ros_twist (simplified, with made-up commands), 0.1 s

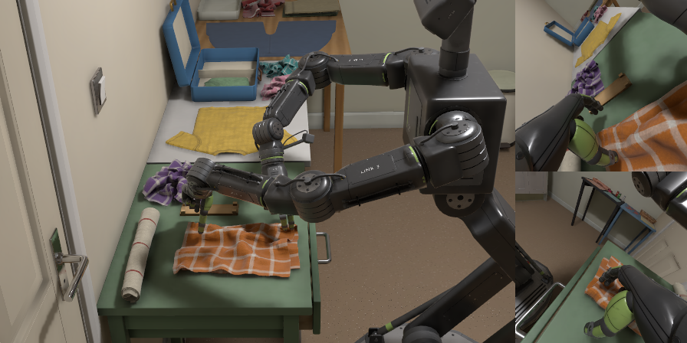R 404 -18 827, -13 0 -99, -6 100 1, 80, tips 15 -1 124, 24 94 125, 7 94 125, -10 40 66, -21 39 60. L 629 -12 825, 17 0 -99, -12 99 -2, 80, tips 15 1 124, 23 -94 125, 6 -94 126, -10 -40 66, -22 -39 60. Base. Camera 398 1498 1828, 4 -87 -50, -100 -3 -3

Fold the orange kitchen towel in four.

right_twist: {linear: {x: 0.015, y: -0.036, z: 0.048}, angular: {x: 0.00, y: 0.00, z: -0.42}}
right_gripper: {position: 0.080}
right_thumb: {thumb_x: 0.000, thumb_y: 0.000, thumb_z: 0.000}
right_index: {index_x: 0.000, index_y: 0.000, index_z: 0.000}
right_middle: {middle_x: 0.000, middle_y: 0.000, middle_z: 0.000}
right_ring: {ring_x: 0.000, ring_y: 0.000, ring_z: 0.000}
right_little: {little_x: 0.000, little_y: 0.000, little_z: 0.000}
left_twist: {linear: {x: -0.011, y: 0.062, z: 0.047}, angular: {x: -0.09, y: 0.11, z: 0.40}}
left_gripper: {position: 0.079}
left_thumb: {thumb_x: 0.000, thumb_y: 0.000, thumb_z: 0.000}
left_index: {index_x: 0.000, index_y: 0.000, index_z: 0.000}
left_middle: {middle_x: 0.000, middle_y: 0.000, middle_z: 0.000}
left_ring: {ring_x: 0.000, ring_y: 0.000, ring_z: 0.000}
left_little: {little_x: 0.000, little_y: 0.000, little_z: 0.000}
cmd_vel: {linear: {x: 0.000, y: 0.000}, angular: {z: 0.00}}
